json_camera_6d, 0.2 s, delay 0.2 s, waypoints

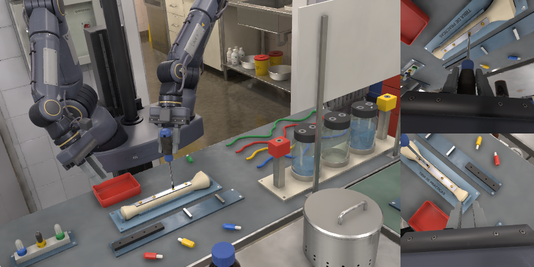R -274 120 1081, 56 78 27, -25 47 -85, 20. L -93 45 1142, -5 100 -2, 97 4 -25, 31. Base. Camera 741, -9 -88 -47
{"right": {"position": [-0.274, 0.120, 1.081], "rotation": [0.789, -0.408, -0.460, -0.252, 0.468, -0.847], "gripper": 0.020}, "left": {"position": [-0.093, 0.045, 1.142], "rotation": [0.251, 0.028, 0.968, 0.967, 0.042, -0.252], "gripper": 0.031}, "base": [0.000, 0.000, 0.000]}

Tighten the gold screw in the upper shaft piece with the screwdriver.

{"right": {"position": [-0.274, 0.120, 1.081], "rotation": [0.795, -0.399, -0.457, -0.251, 0.469, -0.847], "gripper": 0.020}, "left": {"position": [-0.092, 0.049, 1.144], "rotation": [0.399, 0.033, 0.916, 0.908, 0.125, -0.400], "gripper": 0.000}, "base": [0.000, 0.001, 0.000]}
